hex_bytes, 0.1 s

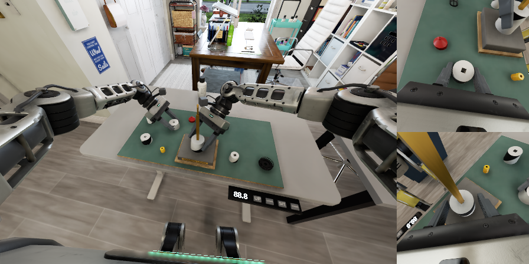R -1 393 298, -54 71 -45, -64 0 77, 67. L -113 440 433, 67 71 -23, -32 0 -95, 46. Base. Head 4 49. Camera 469, 0 75 66, 100 0 0

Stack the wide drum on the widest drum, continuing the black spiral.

8008047C18008008006408008008008008008009D5800800800800800
